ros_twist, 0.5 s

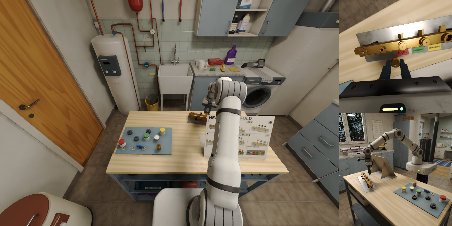R 707 -160 132, 0 1 -100, -32 -95 -1, 22. Base. Head 0 42. Camera 8 150 753, 74 0 -67, 0 -100 0

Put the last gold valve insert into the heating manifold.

twist: {linear: {x: -0.014, y: -0.238, z: 0.026}, angular: {x: 0.00, y: 0.00, z: 0.00}}
gripper: {position: 0.000}
cmd_vel: {linear: {x: 0.000, y: 0.000}, angular: {z: 0.000}}
head: {pan: 0.00, tilt: 0.00}
